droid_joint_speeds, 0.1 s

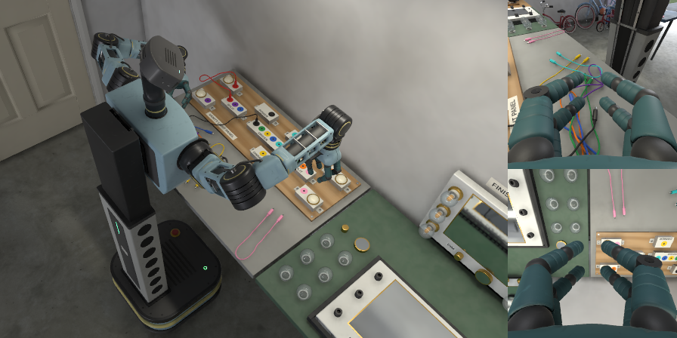R joints 24 133 -11 101 -48 98 90, 322 -458 389, 0 0 -100, 0 100 0, 20, tips 19 -18 131, 19 18 131, -19 18 131, -19 -18 131. L joints 52 78 -75 100 147 -94 -24, 292 244 143, -54 -78 -31, -82 57 0, 19, tips 19 18 131, 19 -18 131, -19 -17 131, -19 18 131. Torso joints 681. Base. Camera -455 -930 1500, 44 43 -79, 75 -65 7

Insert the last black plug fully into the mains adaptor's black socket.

[0.00, 0.00, 0.00, 0.00, 0.00, 0.00, 0.00, 0.82, 0.000, 0.000, 0.000, 0.000, 0.000, 0.000, 0.000, 0.000, 0.000, 0.000, 0.000, 0.000, -0.18, -0.41, -0.09, -0.48, -0.22, -0.14, -0.34, 0.82, 0.000, 0.000, 0.000, 0.000, 0.000, 0.000, 0.000, 0.000, 0.000, 0.000, 0.000, 0.000, 0.000, 0.000, 0.000, 0.00]
